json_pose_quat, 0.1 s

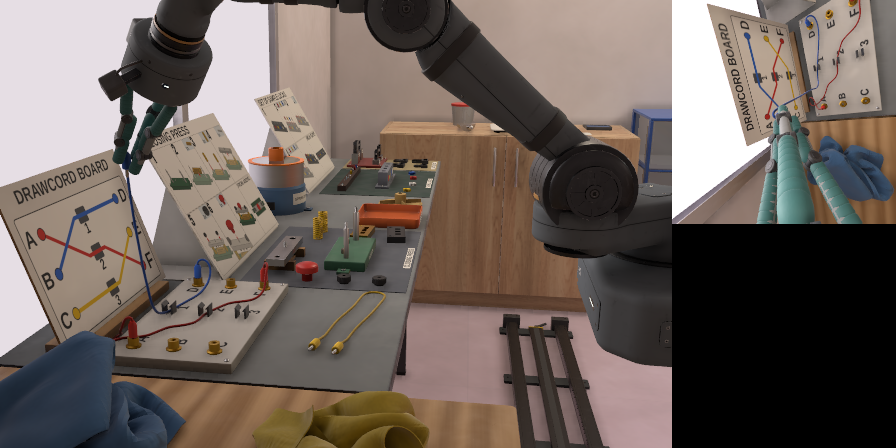R 771 55 284, 51 -35 -79, -82 -49 -31, 15. Base. Camera 297 1024 457, 18 -95 -25, -98 -19 0
{"arm": {"position": [0.771, 0.055, 0.284], "rotation": [0.015, 0.799, -0.504, 0.327], "gripper": 0.015}, "base": [0.000, 0.000, 0.000]}

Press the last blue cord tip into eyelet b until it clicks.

{"arm": {"position": [0.757, 0.061, 0.254], "rotation": [0.015, 0.802, -0.505, 0.319], "gripper": 0.000}}
